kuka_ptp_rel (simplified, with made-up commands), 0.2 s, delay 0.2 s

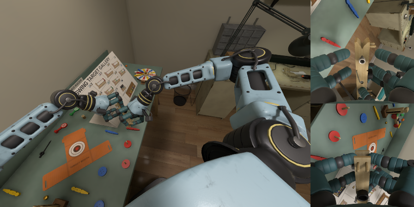R joints 98 59 -113 121 -61 38 131, 401 -62 180, 0 71 -71, 0 71 71, 13, tips 19 -14 108, 19 15 108, -19 16 108, -19 -16 108. L joints 70 27 -77 90 -81 55 -36, 488 -74 188, -1 -71 -70, 3 -70 71, 36, tips 19 26 111, 19 -26 110, -19 -26 111, -19 26 111. Torso joints 744. Base. Head -32 50. Camera 120 -42 620, 54 -34 -77, -53 -85 0

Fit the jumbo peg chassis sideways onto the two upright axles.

R: GRIP(0.0)
L: PTP_REL {A1 -0.13, A2 -0.49, A3 -0.13, A4 -0.57, A5 -0.12, A6 -0.17, A7 -0.17}
L: GRIP(35.8)
